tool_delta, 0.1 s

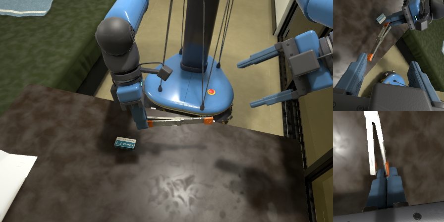R -53 496 336, 21 92 -32, 3 -33 -94, 6. L 172 327 317, -74 66 15, -30 -52 80, 70. Camera 1335, 2 80 60, 100 -2 0

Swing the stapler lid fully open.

R491474512511495513494 L500500500
